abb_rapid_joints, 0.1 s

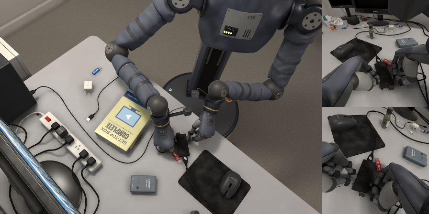R joints 26 44 -39 110 -131 73 -138, 468 -167 1, -30 26 -92, 95 14 -27, 0, tips 17 35 107, 19 55 108, 6 45 63, -10 43 56, -22 41 51. L joints 19 3 -59 109 -15 -83 91, 449 -105 28, 18 -48 -86, -94 -35 0, 0, tips 14 -45 124, 16 -54 126, 7 -45 62, -10 -43 56, -22 -42 51. Torso joints 620. Base. Camera 880 -230 1028, -48 0 -88, -14 99 7
T_ROB_R: MoveAbsJ [25.7,43.7,-39.4,110.2,-130.7,73.5,-137.7], vmax, fine, tool0;
T_ROB_R: g_MoveTo 0.0;
T_ROB_R: Set_thumb [17.0,34.8,107.0];
T_ROB_R: Set_index [18.6,54.6,108.3];
T_ROB_R: Set_middle [6.4,44.8,63.1];
T_ROB_R: Set_ring [-10.4,42.8,56.1];
T_ROB_R: Set_little [-22.1,41.5,51.0];
T_ROB_L: MoveAbsJ [19.3,3.2,-59.0,109.0,-15.2,-83.4,90.9], vmax, fine, tool0;
T_ROB_L: g_MoveTo 0.0;
T_ROB_L: Set_thumb [13.9,-44.9,123.9];
T_ROB_L: Set_index [16.2,-54.1,125.8];
T_ROB_L: Set_middle [6.5,-45.0,62.5];
T_ROB_L: Set_ring [-10.2,-43.1,56.2];
T_ROB_L: Set_little [-22.1,-41.6,51.1];
Set_torso [620.5];
Set_base [0.0,0.0,0.0];

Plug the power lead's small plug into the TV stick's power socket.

T_ROB_R: MoveAbsJ [25.6,43.3,-39.8,111.8,-134.6,75.5,-132.9], vmax, fine, tool0;
T_ROB_R: Set_thumb [18.0,38.8,105.0];
T_ROB_R: Set_index [19.6,50.6,106.3];
T_ROB_R: Set_middle [6.4,44.8,64.1];
T_ROB_R: Set_ring [-10.7,43.2,56.3];
T_ROB_R: Set_little [-21.1,41.5,52.0];
T_ROB_L: MoveAbsJ [19.8,1.6,-59.2,107.6,-15.7,-83.6,90.8], vmax, fine, tool0;
T_ROB_L: Set_thumb [16.3,-56.8,119.5];
T_ROB_L: Set_index [19.2,-40.2,120.7];
T_ROB_L: Set_middle [6.5,-45.2,63.2];
T_ROB_L: Set_ring [-10.6,-42.9,56.9];
T_ROB_L: Set_little [-21.3,-41.6,51.6];
